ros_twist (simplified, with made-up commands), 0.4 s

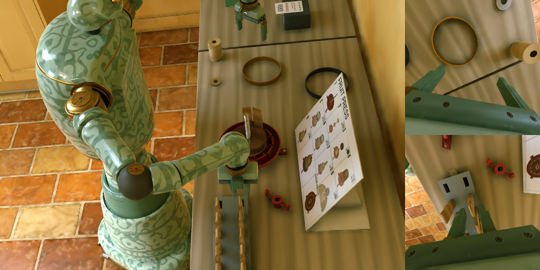R 471 -338 152, 0 1 -100, 100 -2 0, 28. L 495 421 152, 0 0 -100, -79 62 0, 110. Base. Camera 602 -1290 1489, -15 66 -74, 99 7 -13

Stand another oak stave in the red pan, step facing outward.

right_twist: {linear: {x: -0.007, y: -0.021, z: -0.097}, angular: {x: -0.02, y: 0.00, z: 0.14}}
right_gripper: {position: 0.028}
left_twist: {linear: {x: 0.000, y: 0.000, z: 0.000}, angular: {x: 0.00, y: 0.00, z: 0.00}}
left_gripper: {position: 0.110}
cmd_vel: {linear: {x: 0.000, y: 0.000}, angular: {z: 0.000}}
